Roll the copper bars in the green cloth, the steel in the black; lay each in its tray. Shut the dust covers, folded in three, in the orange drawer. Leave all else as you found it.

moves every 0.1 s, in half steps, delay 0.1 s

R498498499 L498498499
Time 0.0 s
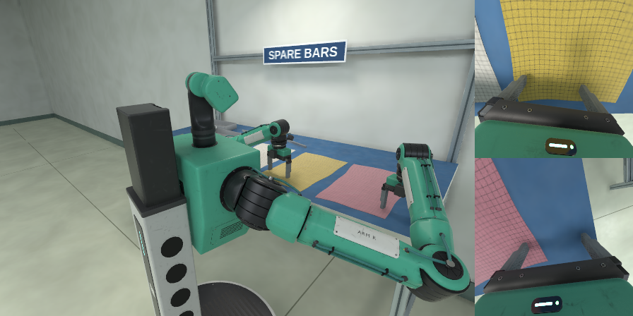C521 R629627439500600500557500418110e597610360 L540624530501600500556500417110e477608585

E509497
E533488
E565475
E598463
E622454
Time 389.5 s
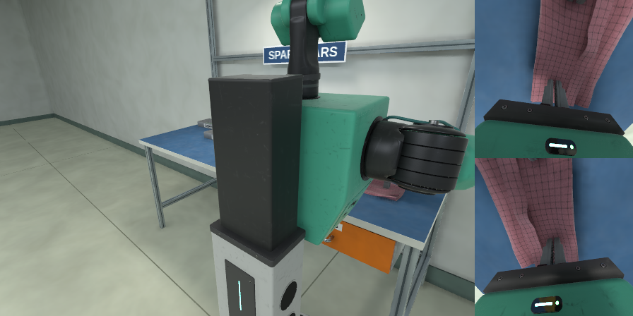C521 R643627488498600497567504574003e671567400 L619627513497600497433495426005e531566538

L499502499
R499502499 L499502499
R499502499 L499502499
R499502499 L499502499
R497502497 L496502496500500500497
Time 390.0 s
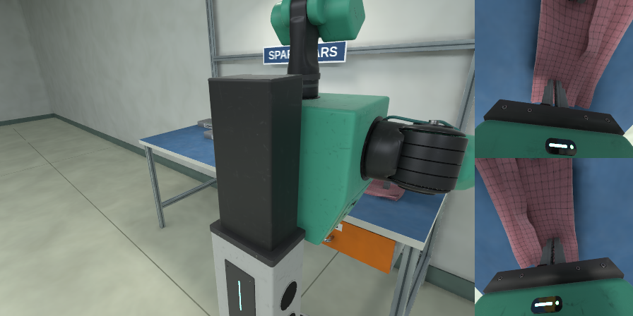C521 R643628487498600497567504574003e671567400 L619627513497600497433495426005e531566538

R494502494 L493502493
R492502491500500500509 L492502491500500500508
R492500491 L492502491
R492500491500500500509 L492502491500500500514
R492502491 L492502491
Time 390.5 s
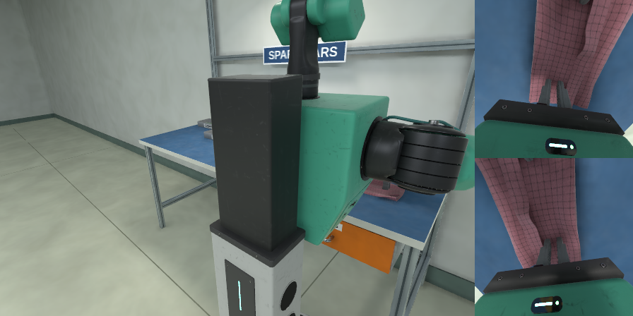C521 R642628486498600497567504574022e671568399 L617627511497600497433496426022e530567538

R492502491499500501509 L492502491499500501509
R490502490 L492502491
R492502491500500500509 L492502491500500500509
R490502490 L489502491
R490502490499500501509 L490502493499500501508
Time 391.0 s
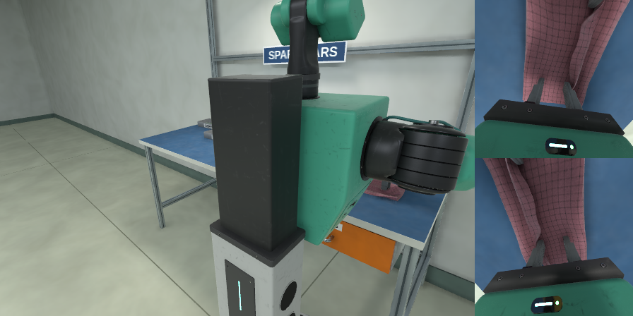C521 R640628484498600497567503574040e672568397 L616627509497600497433496426040e529567538

R490500490 L490500493
R492502491499500501509 L492502491499500501509
R492502491 L492502491
R490502490500500500508 L492502491500500500509
R490502490 L490500490
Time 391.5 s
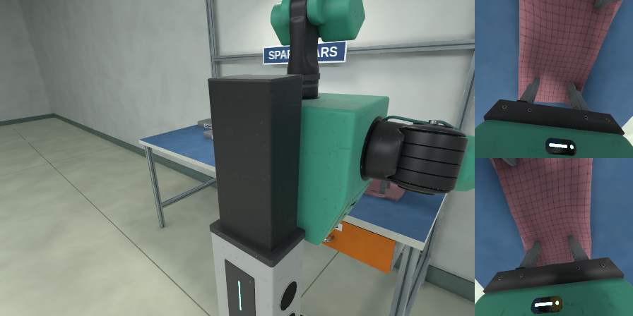C521 R638628482498600497567503574066e672568396 L614627507497600497433496426066e528567539

R492502491499500501509 L489500491499500501509
R492500491 L490500493
R493502493499500501509 L494502494499500501509
R494502494 L496502496
L497500497501500501497
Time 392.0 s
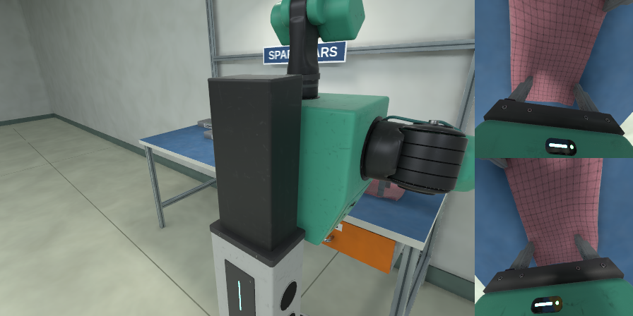C521 R637628480498600498567503574084e673569395 L613627506497600497433496426085e527568539

hold
L499500499499500501500
R497500497 L499498499
hold
hold
R497486497 L499482499500500500505
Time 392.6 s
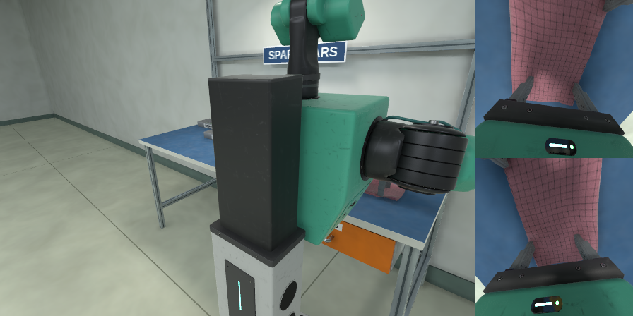C521 R637628480498600497567503574084e673569395 L613627505497600497433495426082e527568539

R499470496 L496466499
R497456489 L486456500500500500497
R497454477500500500490 L473456498500500500487
R499464462 L452468499
R499478448501502499493 L436480501501502499493
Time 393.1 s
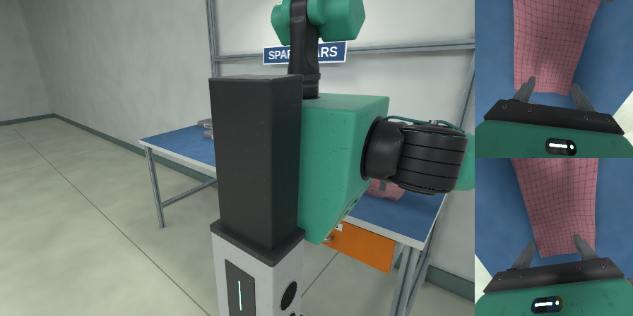C521 R637619477498600497567504574074e675565391 L608618505497600497433496426074e522564542

R499486442 L429486499501502499500
R499486442501500499493 L431488498501502499493
R499486442 L432490499501502499500
R499486442500502500490 L431488501501502499490
R499488445 L435488499
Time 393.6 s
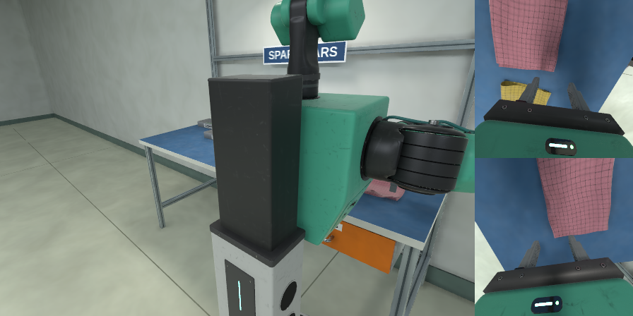C521 R637615461499600499568502573051e679563376 L589614505499600499432498427050e505562546

R501488449500502497500 L441490499e448488509
R499490459 L452492499501500499500
R499492470 L463494500
R499496484 L480496500
hold
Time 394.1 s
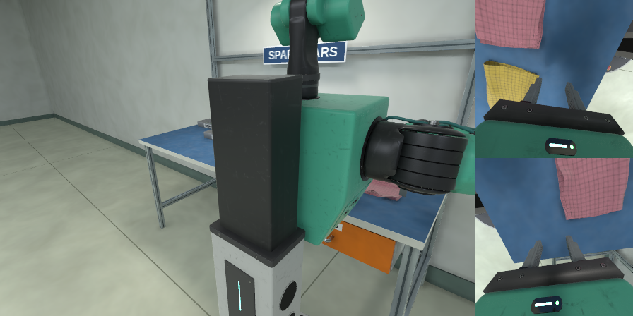C521 R638613450500600499569501572050e680562367 L576612505500600500431500427050e494560547

hold
hold
hold
L497498497 B497498500
B489492500
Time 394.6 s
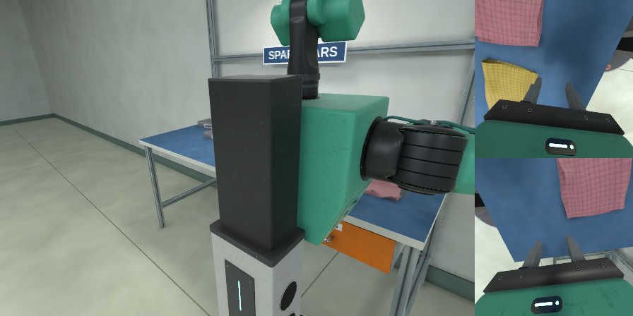C521 R638613450500600499569501573050e680562367 L576612505500600500431500427050e494560547

R499498496 B478484500
B467477500
B459472500
B454468500
B452467500
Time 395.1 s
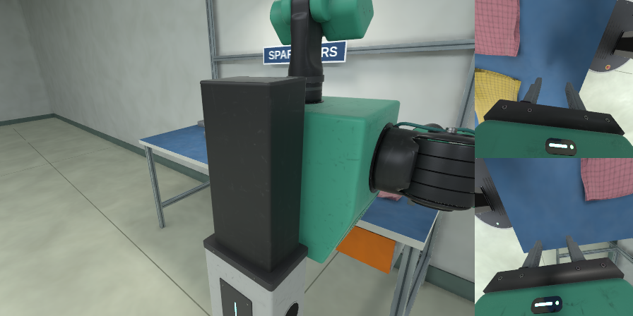C521 R634612430500600499569501572050e676562344 L573612485500600500431500427050e490560524

B453468500
B458471499
B465475499
B475482500
R500500503500500500500 B487491500
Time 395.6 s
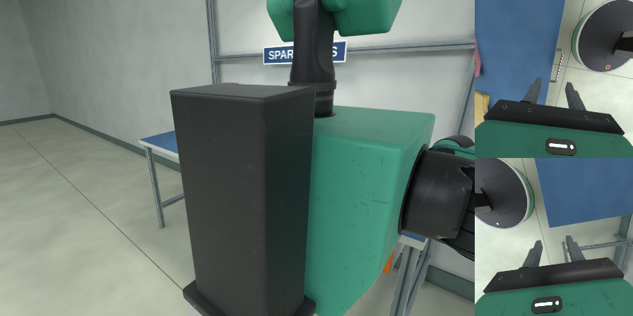C521 R631613402500600499569501572050e672562319 L569612457500600500431500427050e487560499

hold
hold
hold
L497496494
hold
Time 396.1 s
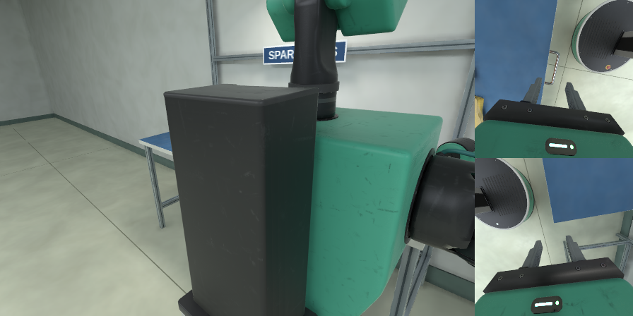C521 R630613401500600499569501572050e672562317 L569613456500600499431500427050e486560498

hold
hold
L494506497504500496500
L489512494510500490500
L483518491513500487500
